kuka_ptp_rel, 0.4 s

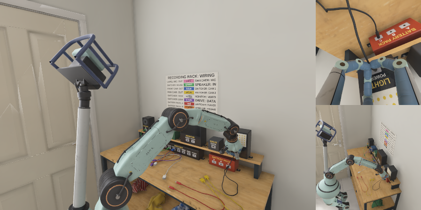R joints 24 36 67 23 42 -71, 669 -237 142, 50 1 -87, 71 57 41, 0, tips 0 -3 132, 11 6 133, -9 3 131. Torso joints 233. Base. Camera -327 -534 628, 72 68 -15, 68 -73 -5

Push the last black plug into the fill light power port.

PTP_REL {A1 -0.13, A2 0.58, A3 -0.76, A4 -0.20, A5 0.14, A6 0.29}
GRIP(0.7)
